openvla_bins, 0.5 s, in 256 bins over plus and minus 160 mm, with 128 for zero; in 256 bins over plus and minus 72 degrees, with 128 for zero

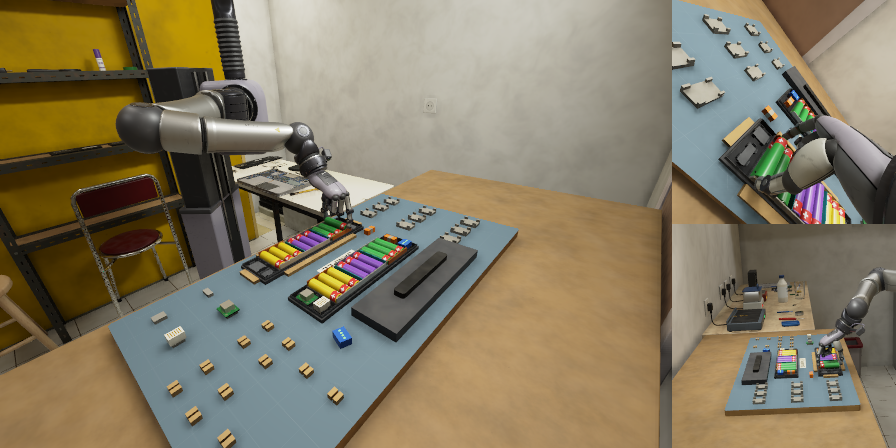R 2 -11 709, 4 90 44, 73 28 -63, 41, tips 13 3 105, 13 76 106, 5 38 53, -8 36 47. Base. Camera 350, -4 -90 -44

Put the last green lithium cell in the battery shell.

128 128 128 128 128 128 148 128 118 128 128 138 128 128 128 128 128 128 128 128 128 128
